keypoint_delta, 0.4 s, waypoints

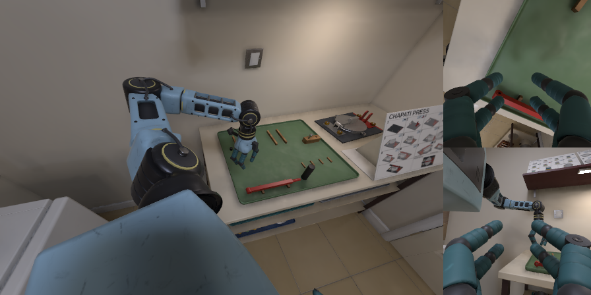R 190 442 -31, -45 -51 74, 87 -6 50, 36, tips 19 -26 131, 19 26 131, -19 26 131, -19 -27 131. L 94 480 390, 4 100 -5, 72 1 70, 36, tips 19 26 131, 19 -26 131, -19 -26 131, -19 26 131. Base. Head 63 46. Camera 1412, 0 72 70, 100 0 0

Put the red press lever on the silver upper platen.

R500500500497500498504500502t500500500i500500500m500500500r500500500 L548506451466501531528501490t500500500i500500500m500500500r500500500 B500500500
